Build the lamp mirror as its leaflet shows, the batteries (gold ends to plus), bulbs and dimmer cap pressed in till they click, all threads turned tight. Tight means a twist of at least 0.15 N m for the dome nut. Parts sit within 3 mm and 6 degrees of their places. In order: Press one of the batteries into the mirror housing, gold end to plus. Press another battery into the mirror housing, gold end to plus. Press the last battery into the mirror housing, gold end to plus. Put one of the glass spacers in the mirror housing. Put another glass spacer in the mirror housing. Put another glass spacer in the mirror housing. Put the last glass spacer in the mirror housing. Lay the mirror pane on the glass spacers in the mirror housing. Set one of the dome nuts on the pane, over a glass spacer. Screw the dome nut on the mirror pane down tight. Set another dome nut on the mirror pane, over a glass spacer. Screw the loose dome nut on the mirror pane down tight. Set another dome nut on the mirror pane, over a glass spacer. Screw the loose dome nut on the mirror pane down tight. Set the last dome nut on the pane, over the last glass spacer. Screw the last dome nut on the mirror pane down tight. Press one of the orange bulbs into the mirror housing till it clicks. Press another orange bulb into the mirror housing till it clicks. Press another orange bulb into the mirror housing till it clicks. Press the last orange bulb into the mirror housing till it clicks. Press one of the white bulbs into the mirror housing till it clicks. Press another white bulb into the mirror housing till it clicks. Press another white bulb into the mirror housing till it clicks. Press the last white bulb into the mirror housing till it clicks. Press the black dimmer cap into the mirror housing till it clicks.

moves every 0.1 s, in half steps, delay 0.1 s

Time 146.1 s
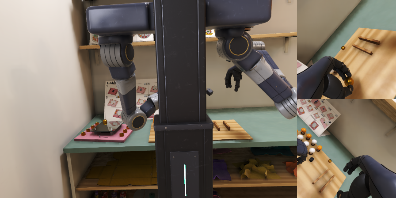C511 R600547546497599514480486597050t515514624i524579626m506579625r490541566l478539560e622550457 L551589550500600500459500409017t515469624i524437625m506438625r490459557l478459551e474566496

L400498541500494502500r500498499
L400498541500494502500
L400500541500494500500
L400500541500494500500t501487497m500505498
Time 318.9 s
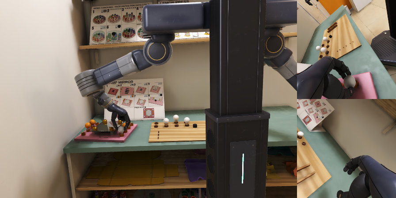C511 R628547567495599513468486594050t515514624i524579626m506579625r490541566l478539560e661550482 L452595552499600500401499488026t515474624i524433625m506433625r490457556l478458551e434523480

L500528498
L500532498
L498532498
hold
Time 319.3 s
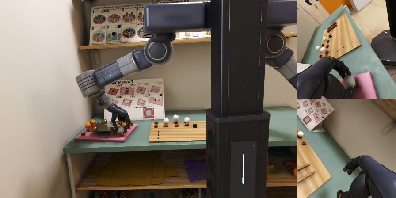C511 R629547567495599514468486594050t515514624i524579626m506579625r490541566l478539560e661550482 L452596552499600501401499488027t515475624i524434624m506434624r490457556l478458551e435524480

Lt504465487i497516496
hold
L498528498t503473492i498512497m500511497
L498516498t501491498i500504499m500504499e500500502
L500504500t500501500i500500499m500499500e498494500
L500500500t500502500i500498500m500498500e500498500
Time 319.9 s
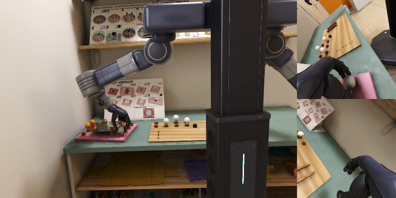C511 R628548567495599514468486594050t515514624i524579626m506579625r490541566l478539560e661551482 L452596552499600500401499489028t515476624i524433625m506434624r490457556l478458551e434524481

L500498498t500503500i500497500m500497500e500498500
L500492498t500503500i500496500m500496500
L504484498t500504500i500495500m500495501r500501502l500501502
L514464501500498500500i500495500m500495501r500502506l500501503
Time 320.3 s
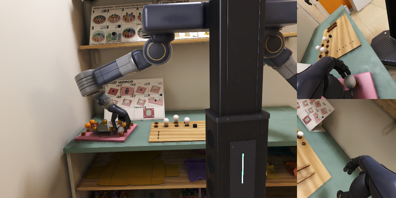C511 R628547568496599513468486594050t515514624i524579626m506579625r490541566l478539560e661550482 L452595552499600500401499488036t515480624i524429625m506430624r490457556l478458551e434523480

L527448505500496500500m500496501r500501504l501503504
L554452516500492500500r500503504l501501505e494482503
L581468526500488500500r500502504l500500503e497490514
L596484530500488498500t500499500i499500500m500499500l500500503e502500522
